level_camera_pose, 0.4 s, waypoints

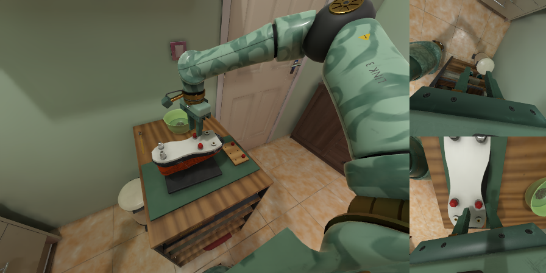R -34 325 389, -1 100 0, -63 0 78, 36. L -547 290 91, -11 99 9, -59 -14 79, 34. Base. Head -26 43. Camera 552, 0 68 74, 100 0 0
R491581347499600500437500578036 L363573273489599509441486579034 B500500500 E500500

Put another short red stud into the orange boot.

R512577351500600500400500492036
